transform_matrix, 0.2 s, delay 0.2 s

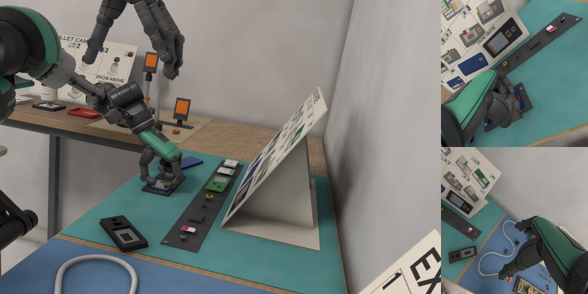R 480 -189 308, 0 0 -100, 100 0 0, 96, tips 15 -12 123, 21 106 124, 4 106 125, -13 107 122, -28 104 102. L 465 111 6, 1 0 -100, -100 6 -1, 8, tips 18 -31 106, 18 -63 108, 6 -43 74, -10 -40 66, -21 -39 59. Base. Camera 666 -713 359, -9 96 -27, 98 13 14
right matrix: 0.000 1.000 -0.001 0.480 1.000 0.000 0.000 -0.189 0.000 -0.001 -1.000 0.308; gripper: 0.096; thumb: 0.015 -0.012 0.123; index: 0.021 0.106 0.124; middle: 0.004 0.106 0.125; ring: -0.013 0.107 0.122; little: -0.028 0.104 0.102
left matrix: -0.062 -0.998 0.005 0.465 -0.998 0.062 0.000 0.111 0.000 -0.005 -1.000 0.006; gripper: 0.008; thumb: 0.018 -0.031 0.106; index: 0.018 -0.063 0.108; middle: 0.006 -0.043 0.074; ring: -0.010 -0.040 0.066; little: -0.021 -0.039 0.059
base: 0.000 0.000 0.000

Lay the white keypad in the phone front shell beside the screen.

right matrix: 0.000 1.000 0.000 0.480 1.000 0.000 0.000 -0.189 0.000 0.000 -1.000 0.308
left matrix: -0.062 -0.998 0.005 0.464 -0.998 0.062 0.000 0.107 0.000 -0.005 -1.000 0.007; gripper: 0.007; thumb: 0.018 -0.030 0.106; ring: -0.010 -0.040 0.065; little: -0.021 -0.039 0.060
